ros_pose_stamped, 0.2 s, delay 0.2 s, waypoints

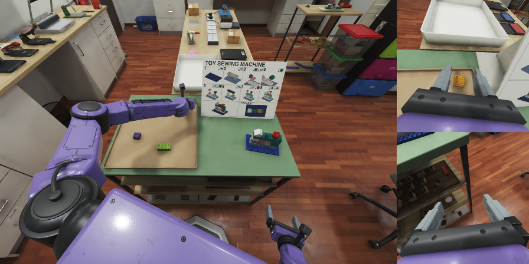R 336 -260 719, 82 0 -57, 0 -100 0, 94. L 709 333 840, 82 16 -55, 19 -98 0, 50. Base. Head 23 54. Camera 118 29 1432, 54 23 -81, 39 -92 0
right_pose: {position: {x: 0.3356, y: -0.2598, z: 0.7192}, orientation: {x: 0.887, y: 0.000, z: 0.462, w: 0.000}}
right_gripper: {position: 0.0940}
left_pose: {position: {x: 0.7089, y: 0.3331, z: 0.8396}, orientation: {x: -0.875, y: -0.083, z: -0.475, w: 0.046}}
left_gripper: {position: 0.0500}
base: {forward: 0.0000, left: 0.0000, turn_left: 0.000}
head: {pan: 0.401, tilt: 0.938}

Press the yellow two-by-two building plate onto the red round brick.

right_pose: {position: {x: 0.3355, y: -0.2595, z: 0.7194}, orientation: {x: 0.886, y: -0.001, z: 0.463, w: 0.000}}
left_pose: {position: {x: 0.7089, y: 0.3330, z: 0.8384}, orientation: {x: -0.875, y: -0.083, z: -0.475, w: 0.046}}
base: {forward: -0.0002, left: 0.0000, turn_left: 0.000}
head: {pan: 0.396, tilt: 0.934}
